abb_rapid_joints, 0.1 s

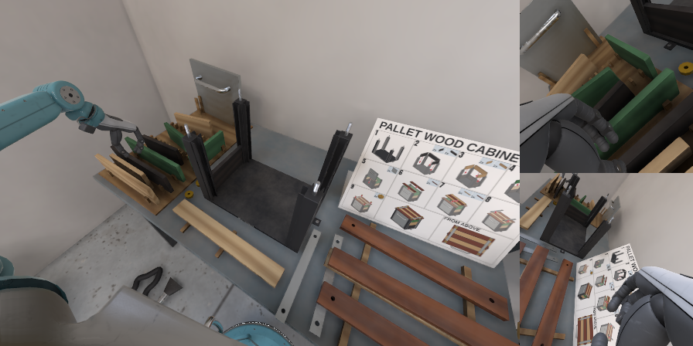R joints 96 94 -62 90 120 -90 -48, 398 -499 340, 0 0 -100, 64 76 0, 19, tips 17 23 106, 17 71 107, 6 44 74. L joints 52 78 -43 68 95 -63 -30, 474 600 124, -20 4 -98, -96 21 21, 21, tips 15 -29 124, 24 -65 125, 7 -65 125. Torso joints 239. Base. Head 20 49. Camera 170 27 563, 62 23 -75, 35 -94 0
T_ROB_R: MoveAbsJ [96.4,94.4,-62.0,90.2,119.6,-89.6,-47.7], vmax, fine, tool0;
T_ROB_R: g_MoveTo 19.3;
T_ROB_R: Set_thumb [16.5,22.8,106.3];
T_ROB_R: Set_index [16.8,70.7,107.5];
T_ROB_R: Set_middle [6.1,43.6,73.9];
T_ROB_L: MoveAbsJ [52.0,78.5,-43.4,67.6,95.1,-63.1,-30.0], vmax, fine, tool0;
T_ROB_L: g_MoveTo 21.0;
T_ROB_L: Set_thumb [15.1,-28.8,124.2];
T_ROB_L: Set_index [24.0,-64.8,125.3];
T_ROB_L: Set_middle [6.5,-64.8,125.1];
Set_torso [239.4];
Set_base [0.0,0.0,0.0];
Set_head [20.2,48.7];

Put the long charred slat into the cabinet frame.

T_ROB_R: g_MoveTo 19.8;
T_ROB_R: Set_thumb [16.5,22.8,106.2];
T_ROB_R: Set_index [16.8,70.9,107.9];
T_ROB_R: Set_middle [6.1,43.6,74.1];
T_ROB_L: MoveAbsJ [51.2,77.8,-43.7,66.8,94.8,-61.9,-30.4], vmax, fine, tool0;
T_ROB_L: g_MoveTo 21.5;
T_ROB_L: Set_thumb [15.2,-28.4,124.3];
T_ROB_L: Set_middle [6.5,-64.5,125.1];
Set_base [0.1,0.2,0.0];
Set_head [20.1,48.7];
